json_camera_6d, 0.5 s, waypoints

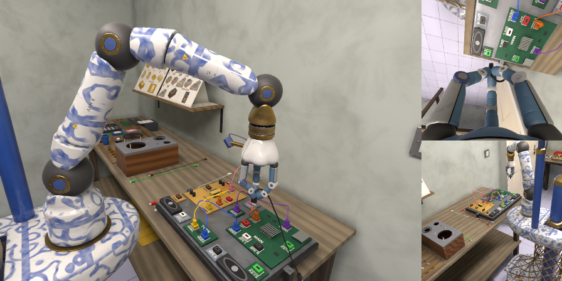R 115 131 599, -1 94 33, 93 -11 35, 1, tips 0 -9 146, 8 3 147, -7 4 146. Base. Camera 588, 2 -94 -33
{"arm": {"position": [0.115, 0.131, 0.599], "rotation": [-0.366, -0.309, 0.878, 0.931, -0.110, 0.349], "gripper": 0.001, "thumb": [0.000, -0.009, 0.146], "index": [0.008, 0.003, 0.147], "middle": [-0.007, 0.004, 0.146]}, "base": [0.000, 0.000, 0.000]}

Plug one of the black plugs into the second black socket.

{"arm": {"position": [0.031, 0.200, 0.650], "rotation": [-0.367, -0.313, 0.876, 0.930, -0.102, 0.353], "gripper": 0.000, "thumb": [0.000, -0.002, 0.142], "index": [0.001, -0.007, 0.140], "middle": [-0.006, 0.003, 0.145]}, "base": [0.000, 0.000, 0.000]}
